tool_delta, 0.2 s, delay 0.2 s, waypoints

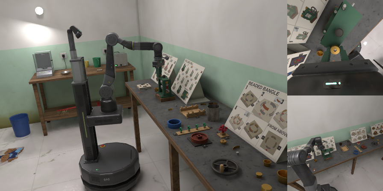R 87 498 1993, -1 100 0, -59 0 -81, 29. Base. Camera 688, -2 32 95, 100 8 0

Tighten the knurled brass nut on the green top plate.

R501498499501500605491 B500501500
